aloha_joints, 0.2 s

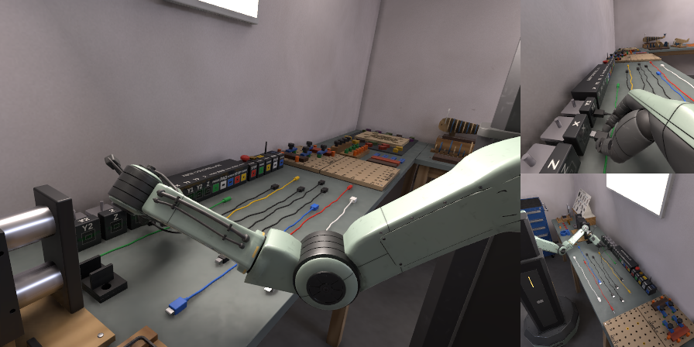R joints 65 41 69 -51 -95 122, 205 -722 42, -6 -64 -77, -100 10 0, 5, tips 22 38 149, 21 71 150, 8 54 75, -14 52 67. Torso joints 468. Base. Camera 631 -128 425, -78 -53 -33, -58 81 9
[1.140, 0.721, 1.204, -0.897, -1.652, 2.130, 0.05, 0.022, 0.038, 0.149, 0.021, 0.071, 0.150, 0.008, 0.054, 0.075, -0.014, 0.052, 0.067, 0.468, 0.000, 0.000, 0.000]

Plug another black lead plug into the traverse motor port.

[1.141, 0.727, 1.189, -0.895, -1.643, 2.136, 0.00, 0.023, 0.052, 0.145, 0.023, 0.057, 0.145, 0.008, 0.054, 0.075, -0.014, 0.052, 0.067, 0.468, 0.000, 0.000, 0.000]
